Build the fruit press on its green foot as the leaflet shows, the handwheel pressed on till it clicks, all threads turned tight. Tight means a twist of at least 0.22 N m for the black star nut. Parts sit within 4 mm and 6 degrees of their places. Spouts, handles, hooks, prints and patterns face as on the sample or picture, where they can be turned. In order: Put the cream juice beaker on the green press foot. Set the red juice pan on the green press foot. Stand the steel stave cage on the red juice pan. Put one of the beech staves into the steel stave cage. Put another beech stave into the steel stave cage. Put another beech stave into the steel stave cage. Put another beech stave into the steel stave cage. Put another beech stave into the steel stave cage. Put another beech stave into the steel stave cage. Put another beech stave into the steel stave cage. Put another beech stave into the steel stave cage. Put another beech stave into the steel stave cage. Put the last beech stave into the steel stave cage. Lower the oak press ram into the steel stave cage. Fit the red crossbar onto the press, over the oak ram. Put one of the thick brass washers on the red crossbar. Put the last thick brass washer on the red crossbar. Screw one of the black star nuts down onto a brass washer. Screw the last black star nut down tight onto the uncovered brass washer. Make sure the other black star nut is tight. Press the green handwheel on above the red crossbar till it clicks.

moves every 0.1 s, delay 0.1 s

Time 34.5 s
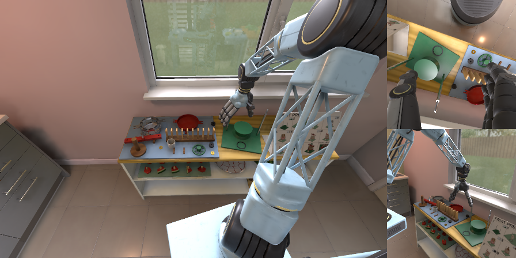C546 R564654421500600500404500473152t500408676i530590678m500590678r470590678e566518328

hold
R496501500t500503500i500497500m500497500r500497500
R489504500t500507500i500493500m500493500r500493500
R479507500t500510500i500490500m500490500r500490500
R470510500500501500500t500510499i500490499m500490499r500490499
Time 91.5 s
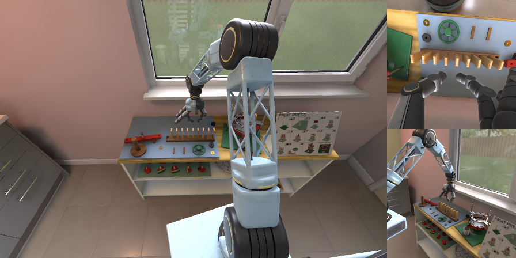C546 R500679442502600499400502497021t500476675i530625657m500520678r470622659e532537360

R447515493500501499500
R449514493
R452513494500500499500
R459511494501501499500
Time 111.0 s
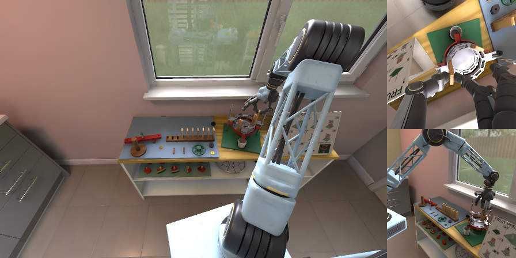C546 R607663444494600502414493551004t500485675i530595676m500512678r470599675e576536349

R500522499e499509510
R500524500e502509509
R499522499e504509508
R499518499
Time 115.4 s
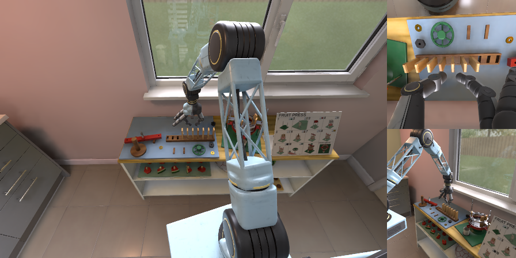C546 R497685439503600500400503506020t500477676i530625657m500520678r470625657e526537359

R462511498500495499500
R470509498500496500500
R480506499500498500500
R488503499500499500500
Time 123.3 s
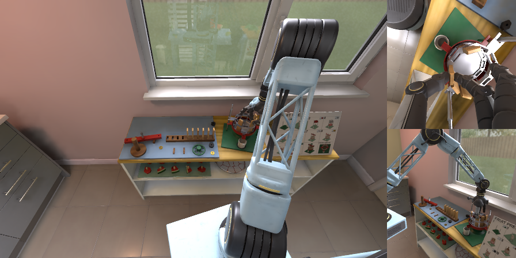C546 R599677437497600505461494592004t500485675i530595677m500512678r470595676e565535353

R499504500
hold
hold
R500501500t500510496m500484493
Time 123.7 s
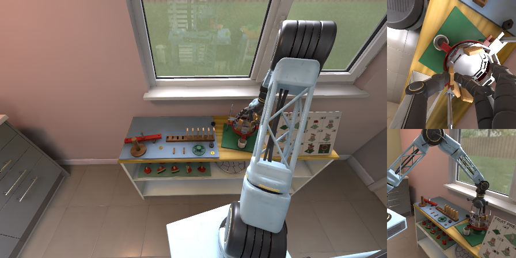C546 R599679437497600505461494592004t500485675i530595677m500512678r470595676e565536354

Rt500504499m500494498
Rt500499500m500501500
hold
Rt500499500
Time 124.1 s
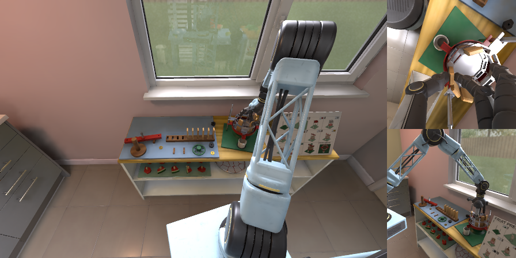C546 R599680437497600505461494592007t500484676i530595677m500514678r470595676e565536354

R500499500t500499500m500500499
R500493500t500497500m500502500
R500486500t500493500i500510495m500507500r500510495
R499481499i500517491r500517491
R497477499500499500500t500497500i500521487m500504500r500517490
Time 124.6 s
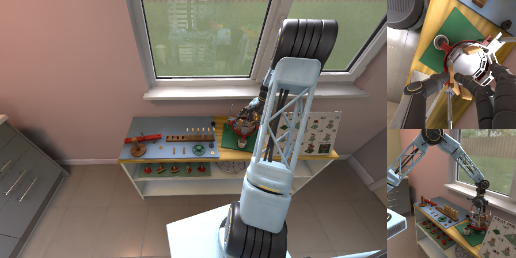C546 R599677437497600505461494592013t500481676i530596676m500517678r470597676e565534352

R490472500500496499500i500519487r500515490
R482469500500494499500r500511491
R475473500500493499500i500508493r500510491
R471480500499491499500i500504496r500507494
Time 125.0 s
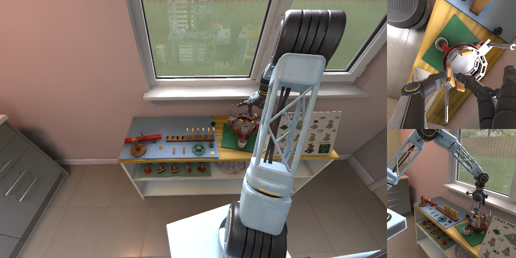C546 R594663437498600505455494589020t500477676i530621660m500521678r470618662e560527345

R462491501499488499500i500503497r500505496
R454500501499486499500i500505496
R449510500499485499500
R447515500500485499500
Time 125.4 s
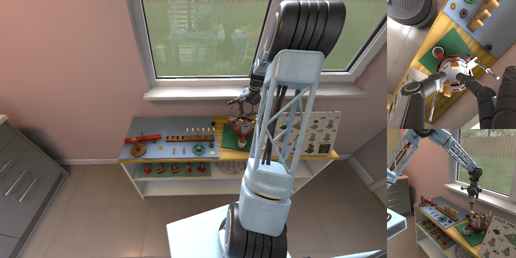C546 R579660438499600504442496581020t500477676i530621660m500521678r470625657e555525344

R447517500500484498500i500501499
R447517500499484498500
R448517500499484499500
R448518500499484499500
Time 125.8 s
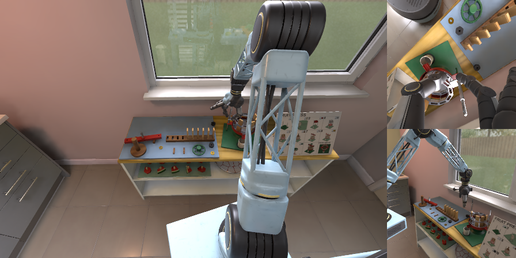C546 R556667438501600503424498565020t500477676i530625657m500521678r470624657e547526346

R448518499499484499500e477507510
R446517500499484499500
R447517500499484499500
R448518500499484499500
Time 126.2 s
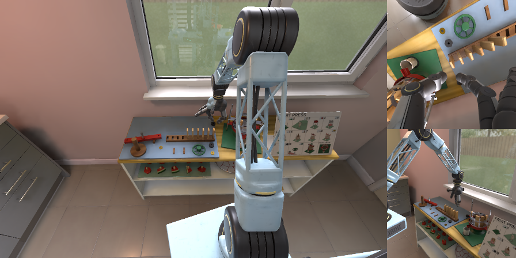C546 R533675438502600502410501544020t500477676i530625657m500521678r470624657e537529351

R448518500499484499500
R447517500499484499500
R449516500500484500500
R453516499500485500500
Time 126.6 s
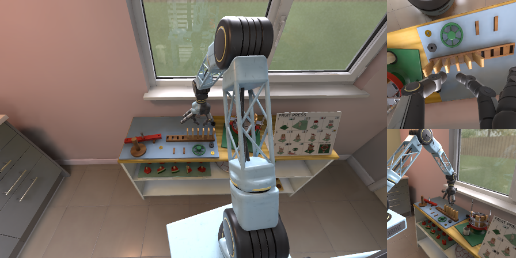C546 R510683438504600500402504521020t500477676i530625657m500521678r470624657e528535356

R460514500499488500500
R468510500499491500500
R479507500500494500500
R487504500500496500500
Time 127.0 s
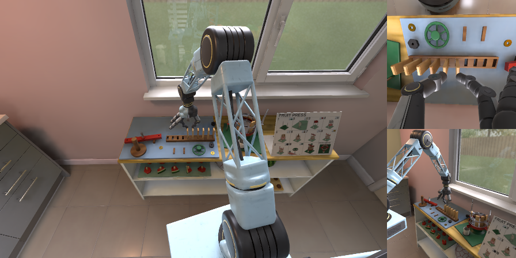C546 R493689438505600500400505503020t500477676i530625657m500521678r470624657e520540360

R493502500
hold
hold
hold
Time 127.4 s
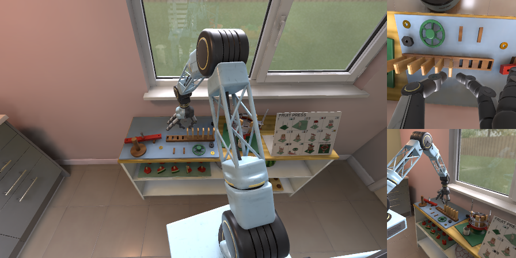C546 R489690438505600500400505499020t500477676i530625657m500521678r470624657e518542361

R500507499
R500513499
R500516500
R499514500
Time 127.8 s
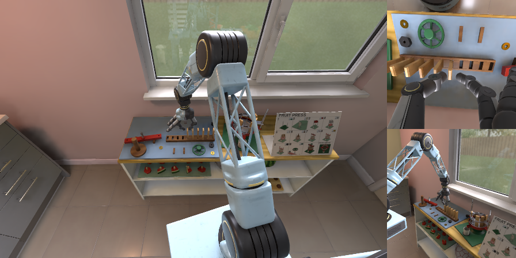C546 R489694438505600500400505499020t500477676i530625657m500521678r470624657e518543363

R497510500
R496507500
R498504500
hold
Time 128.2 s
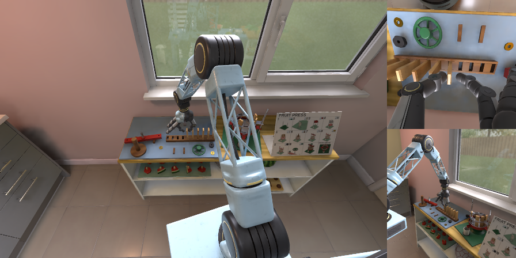C546 R487698438505600500400505499020t500477676i530625657m500521678r470624657e516546365

hold
hold
Rt500502500m500498500
Rt500505500m500495500
Rt500505500m500495500
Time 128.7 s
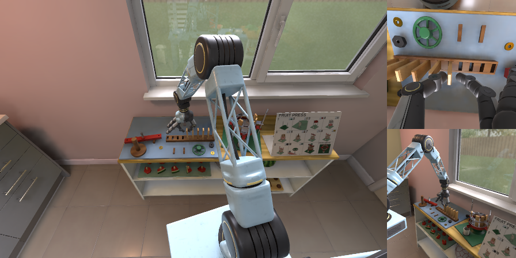C546 R488698438505600500400505499018t500478676i530625657m500520678r470624657e516546365

Rt500505500m500495500
Rt500505500m500495500
Rt500505500m500495500
Rt500501500m500499500
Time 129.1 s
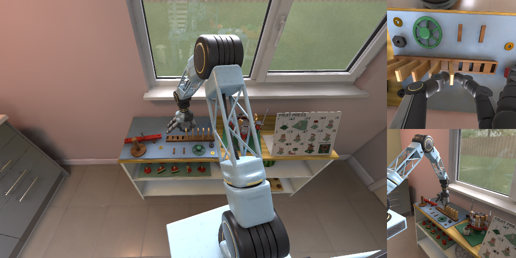C546 R488698438505600500400505499008t500483676i530625657m500514679r470624657e516546365

Rt500505498i500498502m500491496r500498502
Rt500510495i500494505m500483492r500494505
Rt500514493i500493506m500478489r500493506
R500498500i500493506r500492506
R499492500t500513494i500492506m500478490r500492506
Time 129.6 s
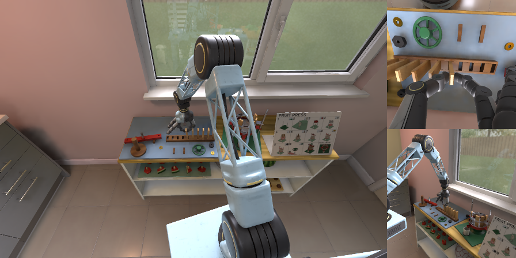C546 R488698438505600500400505499004t500485675i530620661m500513678r470620661e516546365

R498484500i500492506r500492506
R499477500500501500500i500492506r500492505
R501471501500502500500i500492505r500492505
R504463503500505500500i500494504r500492505
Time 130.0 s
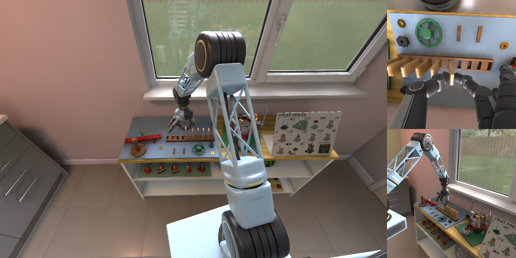C546 R487692438505600500400505500004t500485675i530611668m500513678r470610668e517543362

R507457504500508500500i500498501r500492505
R509459505501510500500i500497502r500493504
R510465505501511500500
R511476505500511500500
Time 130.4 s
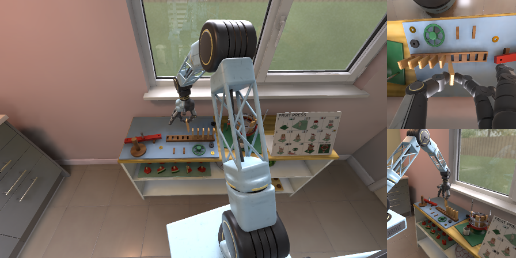C546 R490675440504600501401504510004t500485675i530606671m500513678r470601674e520535355

R513485505500511500500
R516490506501513500500i500501499r500498501
R519491506501515500500
R522491505501517501500i500500499
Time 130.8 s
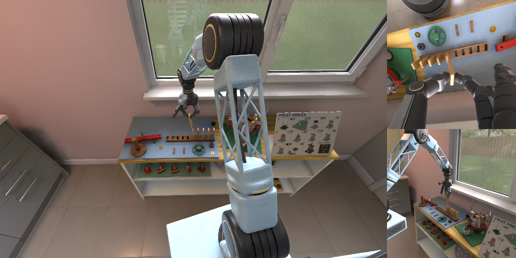C546 R495667442504600501404504528004t500485675i530603673m500513678r470599675e522532351

R525492505501518501500i500498501
R527492504501518500500i500496502
R529491503501518500500i500495503
R530491502501518500500
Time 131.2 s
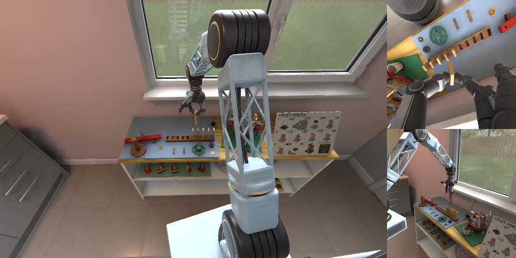C546 R506663444503600502415502552004t500485675i530602673m500513678r470598676e524530350

R533491501501519501500
R534492501501519501500
R536492501501518500500
R537491499501518500500
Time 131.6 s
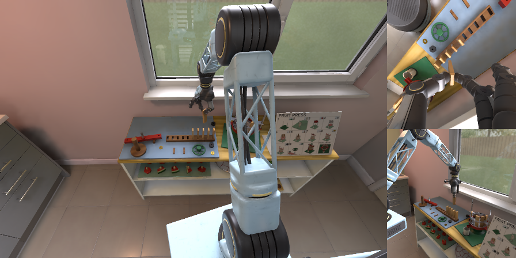C546 R520660445503600502433500574004t500485675i530598675m500513678r470598676e528527347

R538491498501518501500
R542491497501518501500
R543492497501518501500
R544492496501519500500
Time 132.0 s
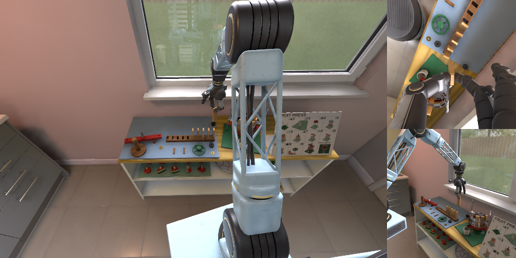C546 R537656444502600503456498590004t500485675i530598675m500513678r470598676e533525344

R545491495501519500500
R548491494500518501500
R550491493500518501500
R551493493501518501500
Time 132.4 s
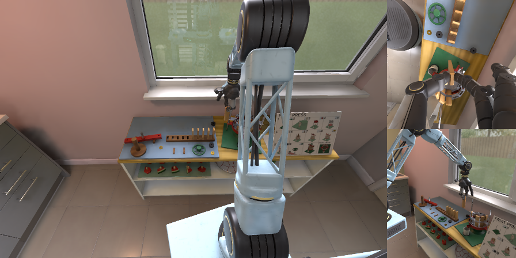C546 R557652442502600504483497598004t500485675i530598675m500513678r470598676e538523342

R550494492501517501500
R546496492501516500500
R540499493501514500500e507501501
R530504494500510500500
